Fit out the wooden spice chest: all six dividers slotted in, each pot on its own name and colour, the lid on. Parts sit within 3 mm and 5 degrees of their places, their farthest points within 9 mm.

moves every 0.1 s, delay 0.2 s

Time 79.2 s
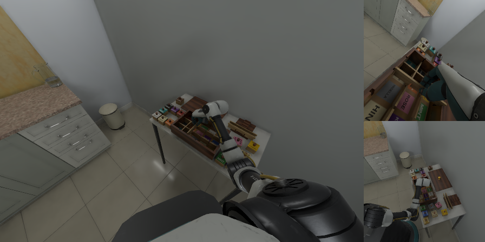C548 R525654381497600503419496559000t515541624i522556625m505554625r491540561l481535558e560623291

R499500497
R499499498499500501500
R499498500499499501500
R500499500499499501500
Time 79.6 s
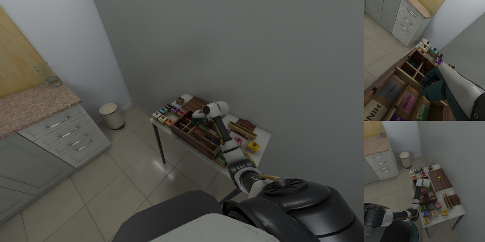C548 R525655380497600502418496558000t515541624i522556625m505554625r491540561l481535558e560624290

R500499500499500501500
hold
hold
hold
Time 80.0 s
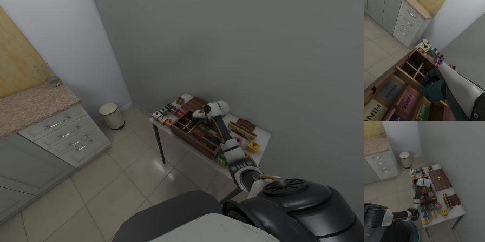C548 R525655380496600501418496557000t515541624i522556625m505554625r491540561l481535558e561623291

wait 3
R500500498501500499500
R500502498502500499500
R499504498502500499500
R499504498
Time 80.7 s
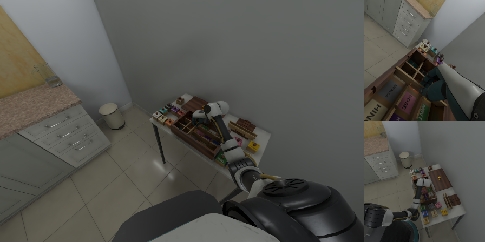C548 R525656380496600502418496557000t515541624i522556625m505554625r491540561l481535558e561623290

R499504498499500501500
R499504499497500503500
R500504499496500504500
R500502500497500503500
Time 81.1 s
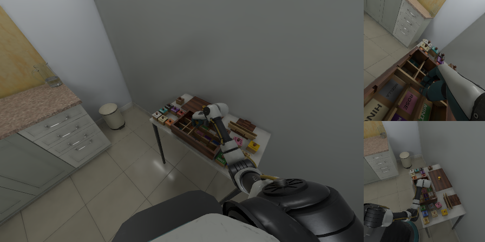C548 R525658380495600501418495557000t515541624i522556625m505554625r491540561l481535558e561623290

R501501501
R501500500500500499500
R501501500502501498500
R500501499502501498500
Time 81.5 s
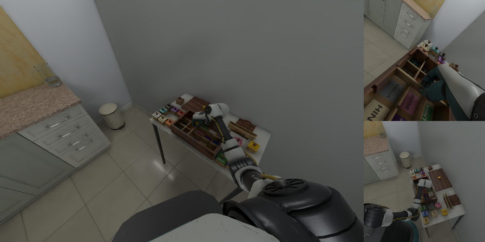C548 R525659380492600498418495557000t515541624i522556625m505554625r491540561l481535558e561623291

R499502499502500498500
R499504498
R499506498501500499500
R499507498
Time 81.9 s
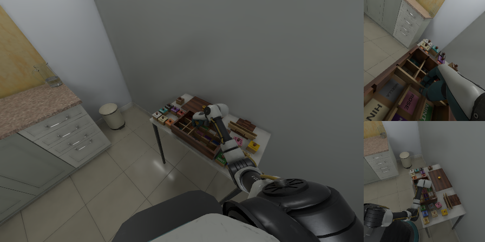C548 R525660380495600500418495557000t515541624i522556625m505554625r491540561l481535558e560623291

R499507499
R499505499
R500506499
R500506499
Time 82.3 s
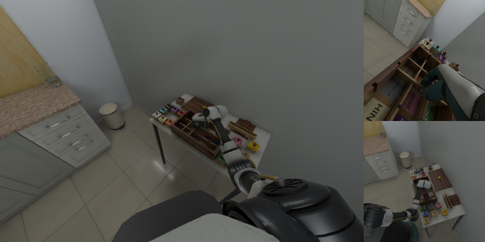C548 R525663380495600501418495557000t515541624i522556625m505554625r491540561l481535558e560624290

R500507499
R499504499
hold
hold
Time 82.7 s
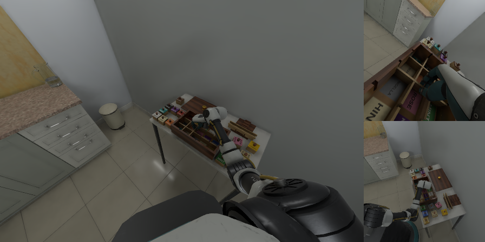C548 R525665380495600501418495558000t515541624i522556625m505554625r491540561l481535558e559624290

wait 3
R499500499t502518493i499491497m500491496l499500500
R499498499t501500500i500499500m500499500l500501500
R499497499t500498500i500502500m500502500l501500500
Rt500496500i500504500m500504500l501500500
Rt500494499i500506499m500505499r500500501l500501501
Rt500493500i501505500m501505500r500500502l499501500
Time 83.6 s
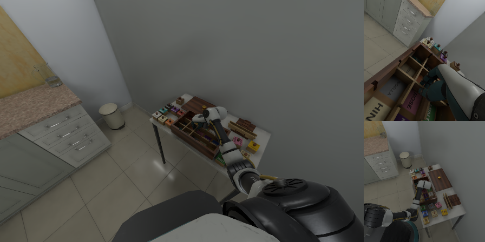C548 R525664380495600501418496558003t515538625i522558625m505556625r490540561l481535558e559624289

Rt500496500i501501500m501502500r500499503
Ri501499500r500500502l500501500
Ri501498500r500500502
R500496499r500500502l500501500
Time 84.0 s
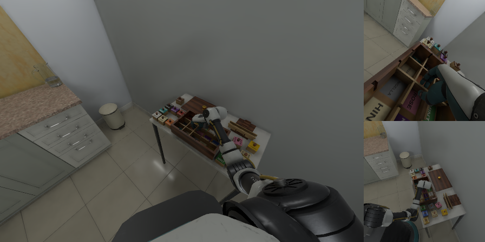C548 R525664380495600501418496558013t515533624i523561625m506561625r491540563l479536558e559624289

R500492499l500501500
R502486499500502500500r499500502l500501500
R506479499500504500500l500501500
R516474499500509499500
R524471499500515499500l500501501
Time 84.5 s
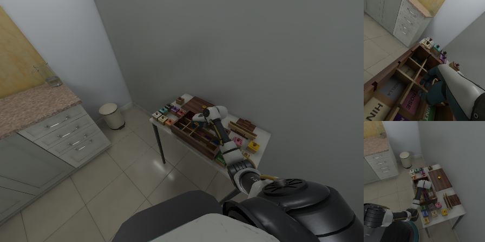C548 R526661380495600501419495559013t515533624i524561625m506561625r490540566l479538559e561624289

R531475500500519499500
R534479500500520500500
R534486500500521500500
R534489500500521499500
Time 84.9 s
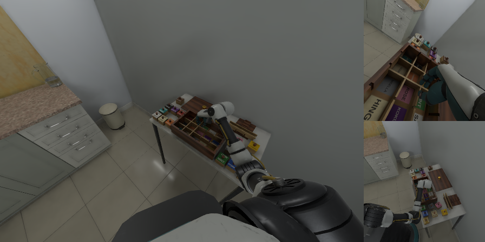C548 R536652380496600502433496574013t515533624i524561625m506561625r490540566l479539559e572621287

R534492500500521499500
R534493500500521499500
R534495500500521500500
R535496501499521499500
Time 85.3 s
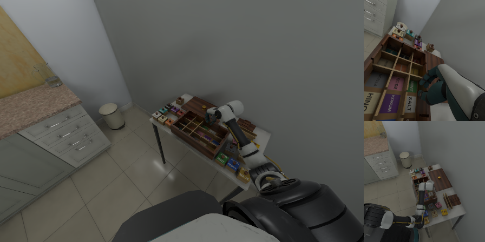C548 R549648381497600502456497590013t515533624i524561625m506561625r490540566l479539560e582618282

R535497501499521499500
R535498500500521499500
R534498500500521500500
R534499500500521500500
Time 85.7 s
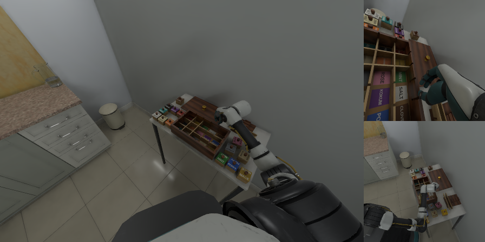C548 R563647381498600502483498599013t515533624i524561625m506561625r490540566l479539560e590614280

R534499501499521499500
R535500501499522499500
R535501501499521499500
R535503500500521500500
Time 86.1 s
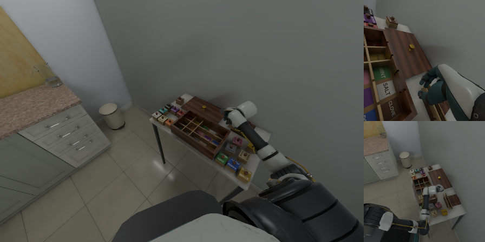C548 R577647382499600501512499599013t515533624i524561625m506561625r490540566l479539560e594610279

R535504500500521500500
R534506500500521499500
R534509501499521499500
R533512501499521500500
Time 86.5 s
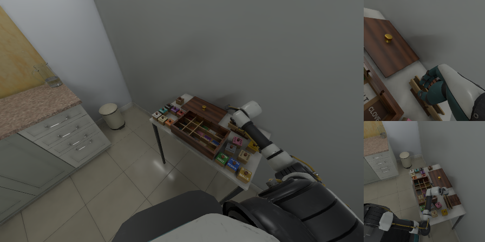C548 R591649382499600501540499592013t515533624i524561625m506561625r490540566l479539560e596609279

R530517501499519500500
R525521500500516500500
R515520499500510499500
R507514499500505499500
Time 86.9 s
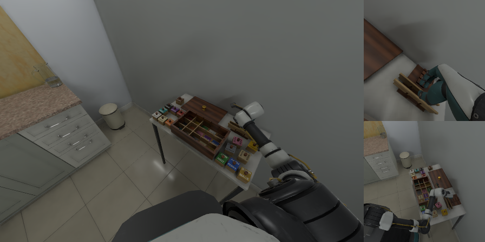C548 R604655383499600500562501578013t515533624i524561625m506561625r490540566l479539560e592611282

R502508499
R500504499
hold
hold
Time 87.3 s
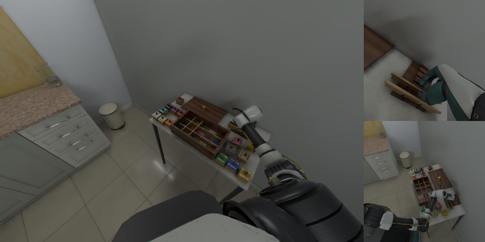C548 R607661383500600500568501574013t515533624i524561625m506561625r490540566l479539560e589612283

R499498500
hold
hold
hold
R499502499
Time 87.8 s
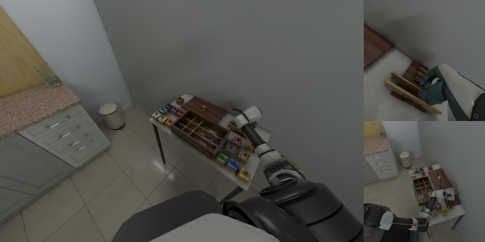C548 R607661383500600500568500574013t515533624i524561625m506561625r490540566l479539560e589613283

R499507499
R499509499500499500500
R499508499
hold
hold
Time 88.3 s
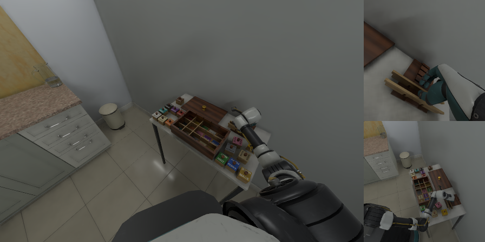C548 R607664383500600500567500574013t515533624i524561625m506561625r490540566l479539560e588614283

hold
R500499499t500505500i500496500m500496500
R500500499
Rt500505500i500495500m500495500
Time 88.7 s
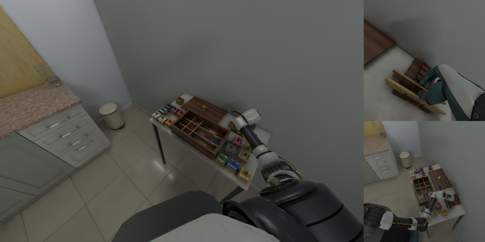C548 R607665383500600500567500574013t515533624i524561625m506560625r490540566l479539560e587614283

Rt500505500i500495500m500495500
Ri500495500m500495500
Rt500501500i500498500m501500500
Rt501514495i499495498m500495497r500500498l500501499
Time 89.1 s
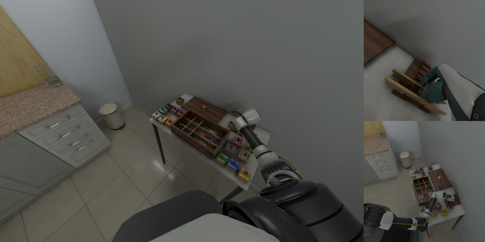C548 R607666383500600500567500574003t515537625i524555626m506555626r490540566l479539560e587614283

Rt503527487i497489494m499489493r500500497l501500498
Rt504535481i496484492m498484490l501500497
Rt504532483r500500497l501500497
Ri496483492m498484491r500500497
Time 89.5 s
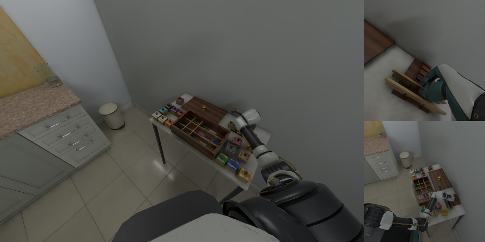C548 R607666383500600500567500574000t515540624i524555625m506555625r490540564l479539558e587614283

Rm495484491l502497501
Rl502498501
Rt504532483i501483492m497483491l502498502
R499498499i502483492l502499502
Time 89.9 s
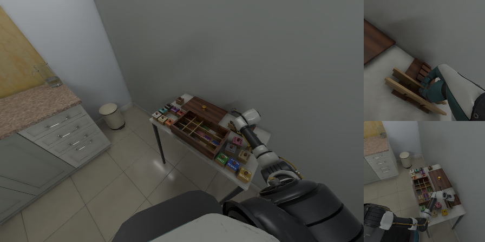C548 R607666383500600500567500574000t515540624i518554625m508554625r490540562l480537557e587614283

hold
Ri502482492
hold
hold
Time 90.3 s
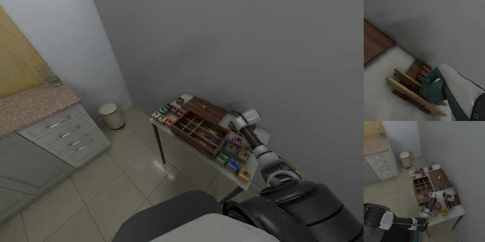C548 R607666383500600500567500574000t514540624i517554625m506554625r490540562l481536558e587614283

hold
hold
hold
R499495500
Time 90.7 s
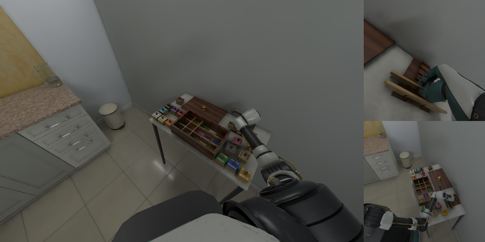C548 R607666383500600500567500574000t516539624i528552624m506553625r490540562l481536558e587614283

R499491500
R498483499
R496474498501498500500
R491461498501494500500
R485453497500490500500
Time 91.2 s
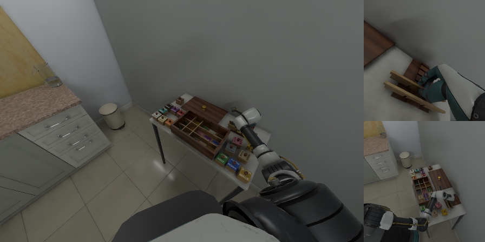C548 R607662383500600500567500574000t515539624i528551624m506554625r490540562l481536558e590612282

R477455496500486500500
R471464494500482500500
R467475493500479500500
R467483494500479500500
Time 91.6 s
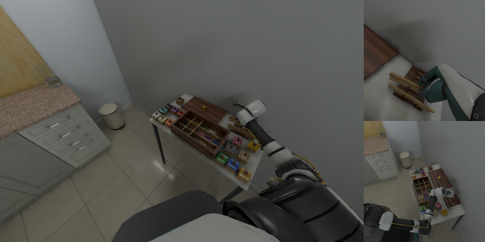C548 R600646382500600501556499583000t515539624i528551624m506554625r490540562l481536558e599604280

R466491494501479500500
R467495494501479500500
R466497494501478500500
R466498494500478500500
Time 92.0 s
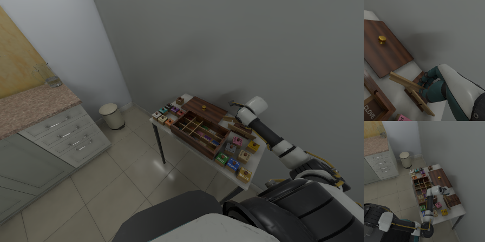C548 R588641379500600502530498595000t515539624i528551624m506554625r490540562l481536558e604600277

R466499494500478500500
R467499495501479501500
R466498495501479501500
R466499494501479501500
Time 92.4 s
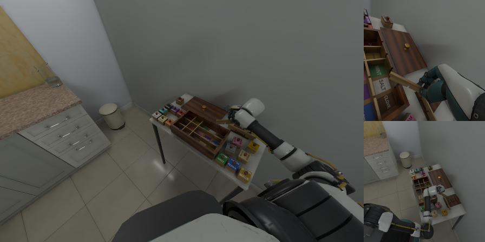C548 R575640377500600502501498600000t515539624i528551624m506554625r490540562l481536558e604601276

R466499494501479500500
R467500494501479500500
R467500494500478501500
R467500495500478501500
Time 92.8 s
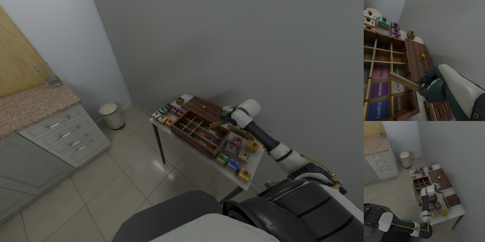C548 R562641375499600504473496596000t515539624i528551624m506554625r490540562l481536558e600605277

R467501495500479500500
R467502494501479500500
R468503494500479501500
R470505494500480501500
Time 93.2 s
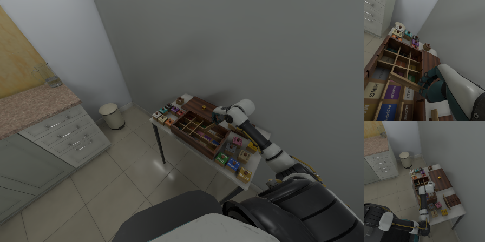C548 R550641373497600504446496584000t515539624i528551624m506554625r490540562l481536558e593612279

R474506495500484501500
R481507496501488500500
R489505498500493500500
R495504499
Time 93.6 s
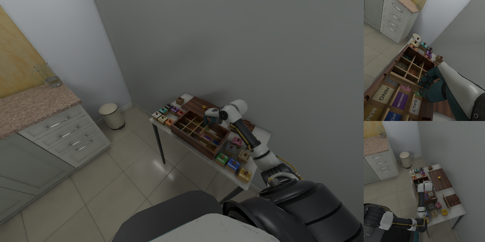C548 R539644371495600503427495568000t515539624i528551624m506554625r490540562l481536558e585617282

hold
R499500499
hold
hold
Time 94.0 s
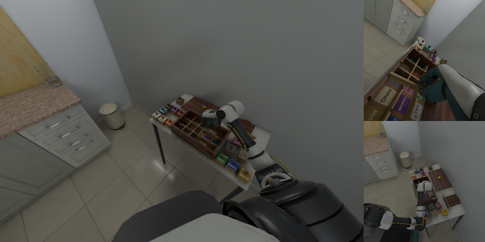C548 R537646371495600503424495565000t515539624i528551624m506554625r490540562l481536558e583618282

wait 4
R499499500500506498500
R498500500499512496500
R498502499499511496500
R498502499
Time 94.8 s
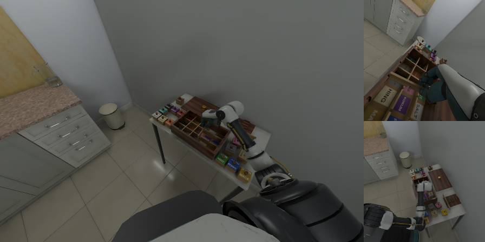C548 R537646371497600503427496569000t515539624i528551624m506554625r490540562l481536558e580620281

R499502500
R500502500
R499501500501499499500
R498501499501498498500
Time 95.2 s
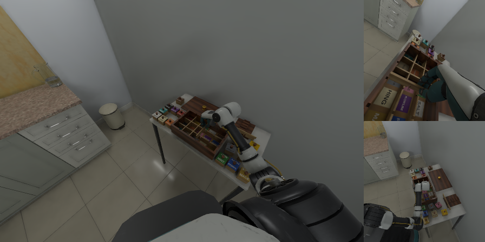C548 R537647371500600502433498574000t515539624i528551624m506554625r490540562l481536558e578621281

R496501499501497498500
R496502500502498499500
R497503499502499499500
R498504498502500499500
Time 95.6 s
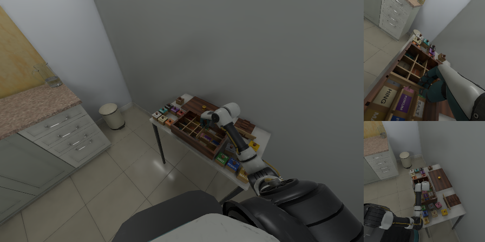C548 R537648371502600503431499572000t515539624i528551624m506554625r490540562l481536558e576622280

R500504497
R502505497501501499500
R502506497500500499500
R500506498
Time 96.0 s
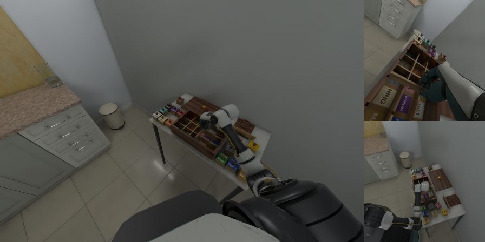C548 R537650371503600505431498572000t515539624i528551624m506554625r490540562l481536558e576624279

R498505500500500500500
R497503501500502501500
R497501502500503501500
R497500502500503500500
